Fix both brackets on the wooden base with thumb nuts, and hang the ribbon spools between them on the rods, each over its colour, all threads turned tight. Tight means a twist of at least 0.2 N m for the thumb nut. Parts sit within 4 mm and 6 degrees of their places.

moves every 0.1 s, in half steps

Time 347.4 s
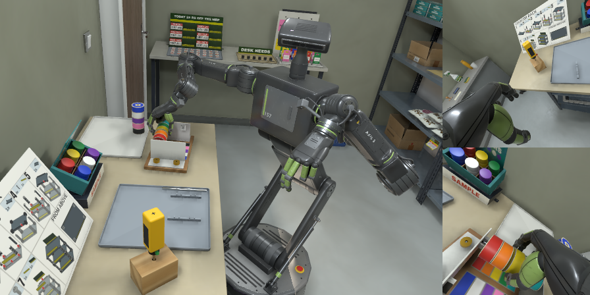C530 R454674575500600498400500501049t515512624i524576626m507576625r490543556l478542551e475622652 L563631442499600500573501568073t515498624i524409625m507409625r490460566l479461559e640631456

R502506501
hold
hold
R502500501t502520497i499490498m500491497
Rt501507500i500497500m500497500
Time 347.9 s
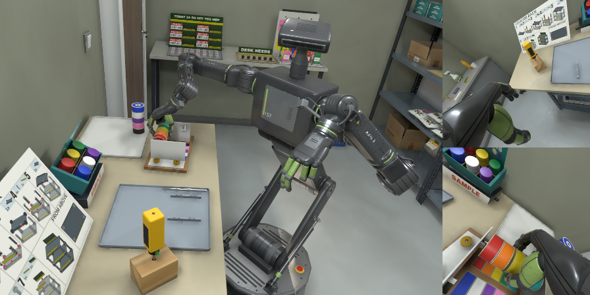C530 R454675575500600497400500501049t515512624i523575625m507576625r490543556l478542551e475623652 L563631442499600500573501568073t515498624i524409625m507409625r490460566l479461559e640631456

Rt500499500i500501500m500501500
Rt500497500i500503500m500503500
Rt500496500i500505500m500505500
Rt500494500i500510500m500510500r500499504l501498502
Rt500497500i500508500m500508500l501497503
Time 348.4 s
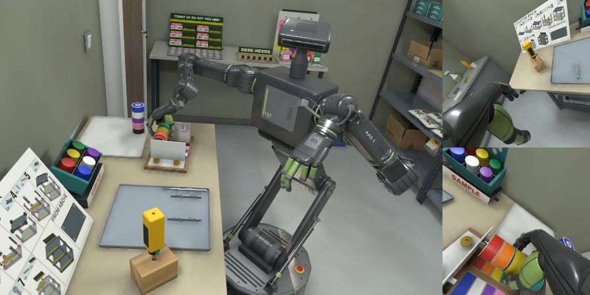C530 R454675575500600498400500501063t515506625i523584626m507583626r490542557l478541552e475623652 L563631442499600500573501568073t515498624i524409625m507409625r490460566l479461559e640631456

Rt499500500i500505500m500505500r500498507l501498506
Ri500501500r500499504l500500504
Rl500500503
R501494503t500501500r500500502l500500502
R501478503r500500502
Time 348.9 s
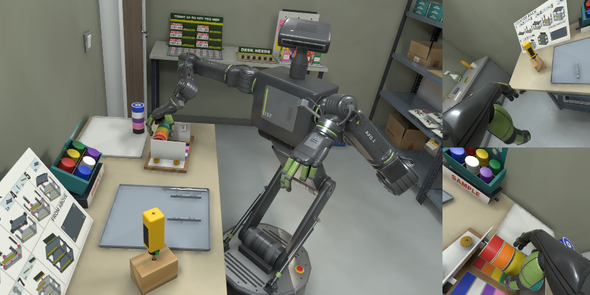C530 R454674575500600498400500501064t515507625i523586626m507586625r490541563l478539558e475623652 L563631442499600500573501568073t515498624i524409625m507409625r490460566l479461559e640631456

R502456501r500500502l500500502
R500434496500490500500r500500502
R499422490500480500500
R497428486500474500500
R496440483500468500500
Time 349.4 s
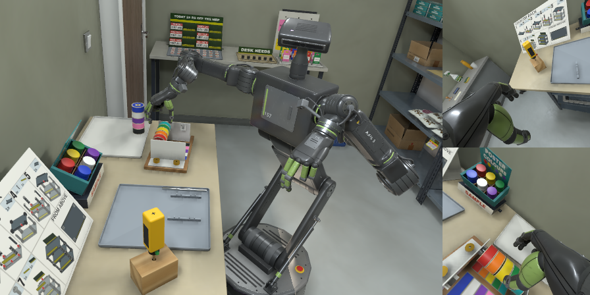C530 R453657572500600498401500486064t515507625i523586626m507586625r490541565l478539559e475620653 L563631442499600500573501568073t515498624i524409625m507409625r490460566l479461559e640631456

R496444481500466500500
R494444480500466500500e502482501
R494446480500466500500
R496446481502466501500
R498446482502466501500
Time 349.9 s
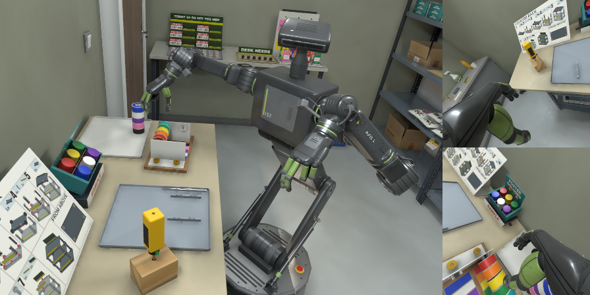C530 R451643567500600499411500455064t515507625i523586626m507586625r490541565l478539559e475616652 L563631442499600500573501568073t515498624i524409625m507409625r490460566l479461559e640631456

R496446483499466502500
R496450483499468502500
R495454485500472500500
R497462486500476500500
R499472490500482500500
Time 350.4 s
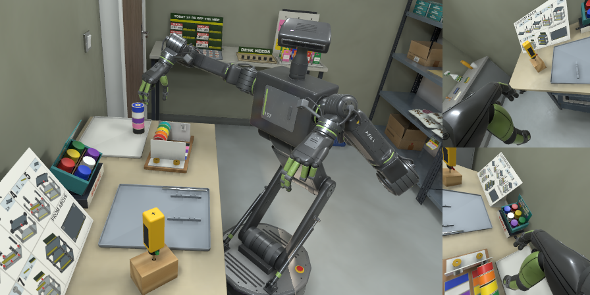C530 R450632562500600500425500433064t515507625i523586626m507586625r490541565l478539559e474613649 L563631442499600499573501568073t515498624i524409625m507409625r490460566l479461559e640631456

R502484497500490500500
R502492501
hold
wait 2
Lt500501500i499498500m499506499
Lt500506500i496493500m498523491
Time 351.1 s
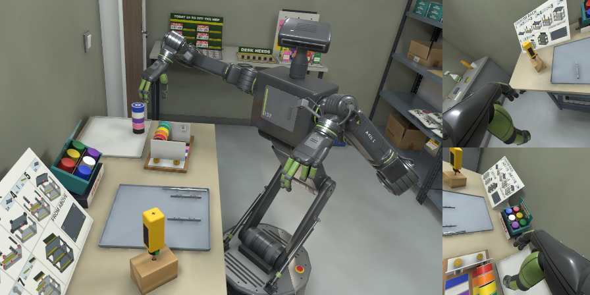C530 R450630562500600500427500431064t515507625i523586626m507586625r490541565l478539559e473613648 L563631442499600499573501568073t515498624i524409625m506410625r490460566l479461559e640631456

Lt500511500i494490500m499543470
Lt500513499i494488499m500540455
Li494492498m502524463
Lm501507480
Lm501502493
